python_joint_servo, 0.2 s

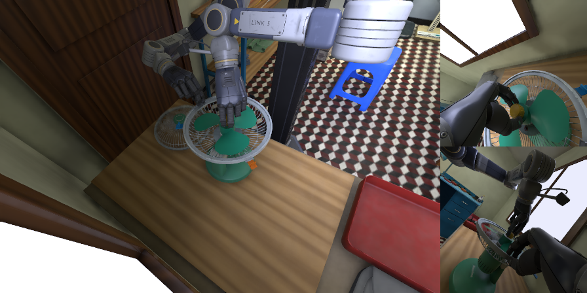R joints 75 55 -77 102 123 -64 -63, 432 -132 230, 17 63 -76, 19 73 65, 0, tips 15 41 123, 25 54 125, 7 55 125, -10 42 58, -22 41 53. L joints 1 111 -97 89 80 -106 123, 464 -2 252, 0 1 -100, -76 -64 -1, 26, tips 15 -26 124, 24 -67 125, 7 -68 125, -10 -40 66, -21 -39 59. Torso joints 568. Base. Camera 788 240 686, -44 -38 -82, -56 82 -8
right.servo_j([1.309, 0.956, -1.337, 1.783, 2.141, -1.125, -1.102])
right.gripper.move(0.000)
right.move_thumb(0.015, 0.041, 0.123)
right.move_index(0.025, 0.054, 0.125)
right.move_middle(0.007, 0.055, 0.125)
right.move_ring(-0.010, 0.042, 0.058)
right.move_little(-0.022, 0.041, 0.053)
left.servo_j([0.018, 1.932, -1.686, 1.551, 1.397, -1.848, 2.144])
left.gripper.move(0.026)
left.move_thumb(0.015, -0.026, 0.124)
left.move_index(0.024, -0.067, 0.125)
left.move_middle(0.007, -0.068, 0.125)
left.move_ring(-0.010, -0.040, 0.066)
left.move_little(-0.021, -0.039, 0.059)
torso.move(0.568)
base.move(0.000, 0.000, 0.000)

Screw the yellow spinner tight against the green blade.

right.servo_j([1.307, 0.952, -1.344, 1.782, 2.134, -1.126, -1.105])
right.move_thumb(0.018, 0.054, 0.118)
right.move_index(0.021, 0.044, 0.121)
right.move_middle(0.005, 0.045, 0.120)
right.move_ring(-0.010, 0.042, 0.057)
right.move_little(-0.021, 0.041, 0.053)
left.servo_j([0.060, 1.934, -1.667, 1.601, 1.370, -1.798, 2.075])
left.gripper.move(0.009)
left.move_thumb(0.017, -0.051, 0.116)
left.move_index(0.023, -0.056, 0.122)
left.move_middle(0.005, -0.057, 0.121)
left.move_ring(-0.010, -0.040, 0.063)
left.move_little(-0.020, -0.039, 0.057)
